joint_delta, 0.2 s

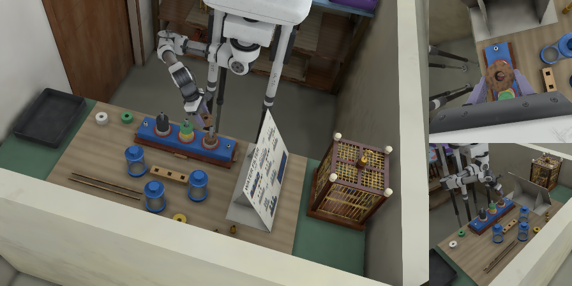R joints 98 85 -73 135 -60 88 -51, 521 -82 237, 1 45 -89, 100 0 1, 55. Torso joints 674. Base. Camera 1520 170 1446, -59 -12 -80, -28 96 7

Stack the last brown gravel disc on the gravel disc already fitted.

R519489489509492505488497 B500500500
